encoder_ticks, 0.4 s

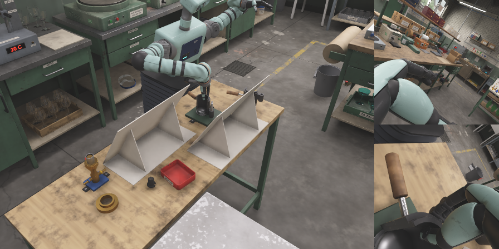R joints 107 90 -92 109 -71 82 78, 454 -265 84, 11 -11 -99, -32 94 -14, 9, tips 15 26 105, 20 48 106, 6 47 106. L joints 20 101 50 142 -151 106 -64, 420 296 390, 88 -43 -20, -45 -89 -6, 81, tips 13 10 103, 18 -89 104, 3 -89 105. Torso joints 162. Base. Camera 1299 -1374 1000, -52 59 -62, 75 66 0
3262,3073,1005,3288,1243,2979,2931,9,15,26,105,20,48,106,6,47,106,2280,3195,2613,3666,327,3251,1314,81,13,10,103,18,-89,104,3,-89,105,162,0,0,2048

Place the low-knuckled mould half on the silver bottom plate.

3263,3074,1004,3289,1241,2980,2932,27,14,17,104,19,61,105,5,60,105,2281,3196,2614,3666,328,3251,1314,81,13,10,103,18,-89,104,3,-89,105,162,0,0,2048
